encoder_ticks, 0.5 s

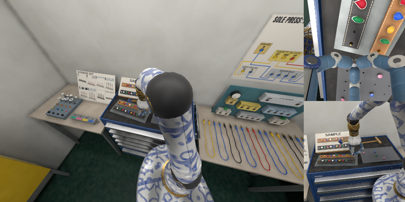R joints -46 17 -34 115 11 51 52, 433 113 1029, 0 -1 -100, 70 -71 0, 8, tips 0 -12 133, 10 6 133, -10 7 133. Torso joints 582. Base. Camera 18 138 1605, 66 -11 -74, -17 -99 0
1519,2239,1664,3360,2176,2634,2639,8,0,-12,133,10,6,133,-10,7,133,582,0,0,2048

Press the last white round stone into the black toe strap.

1511,2302,1698,3323,2216,2610,2661,0,0,-9,131,6,2,130,-7,4,131,582,0,0,2048
